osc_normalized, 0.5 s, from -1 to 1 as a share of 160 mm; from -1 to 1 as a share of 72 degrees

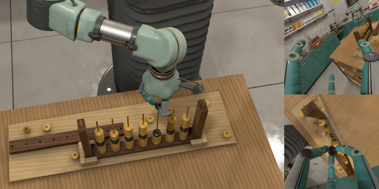R 526 -178 1074, 0 0 -100, 38 -92 0, 21, tips 0 -17 146, 18 10 146, -15 8 145. L 463 328 1140, 67 -74 -7, -74 -67 -4, 142, tips 0 82 147, 71 -41 147, -71 -41 147. Camera 1042 -401 2013, -50 17 -85, 31 95 0

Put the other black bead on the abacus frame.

[-0.012, -0.015, -0.107, 0.000, 0.000, 0.000, 0.92, 0.000, 0.000, 0.000, 0.000, 0.000, 0.000, 0.000, 0.000, 0.000, 0.000, 0.000, 0.000, 0.000, 0.000, 0.000, -1.00, 0.000, 0.000, 0.000, 0.000, 0.000, 0.000, 0.000, 0.000, 0.000]
